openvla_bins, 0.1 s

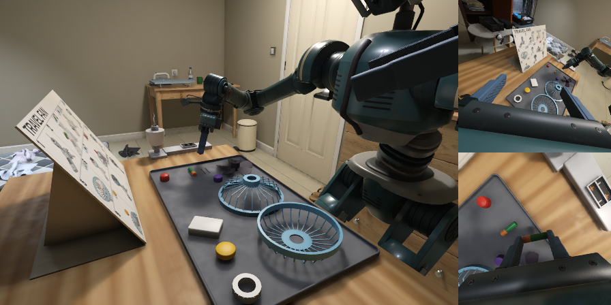R -93 -19 848, -25 91 34, -5 -36 93, 49. L 142 -76 241, -74 21 63, 54 -38 76, 110. Base. Camera 362, 2 -93 -36

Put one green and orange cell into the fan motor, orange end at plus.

125 125 134 128 142 131 102 128 128 128 128 128 128 255 128 128 128
